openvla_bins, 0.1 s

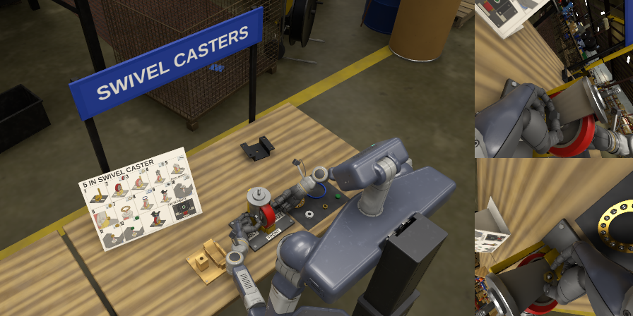R 141 199 1748, -77 46 -44, -25 41 87, 16, tips 14 24 124, 16 68 125, 7 43 71, -10 40 63, -21 39 57. L 79 235 1715, 78 -46 43, 60 34 -72, 6, tips 17 -31 107, 19 -61 108, 6 -45 63, -10 -43 56, -22 -42 51. Base. Camera 1472, -1 -70 -72

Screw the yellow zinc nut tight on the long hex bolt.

129 128 129 152 114 141 45 128 128 128 128 129 128 128 128 128 128 128 128 128 128 128 128 128 128 128 128 128 0 128 128 128 128 128 128 128 128 128 128 128 128 128 128 128 128 128 128
